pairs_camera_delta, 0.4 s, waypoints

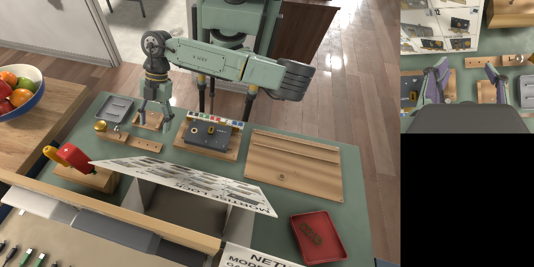R -150 -31 680, -14 86 50, -94 -27 20, 76. Base. Camera 687, -2 -54 -84

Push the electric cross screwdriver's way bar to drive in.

position x=-143 y=+56 z=-50 rotation rx=-19.2 ry=-4.9 rz=+5.7 | base forward=+0 left=+0 turn_left=+0.0
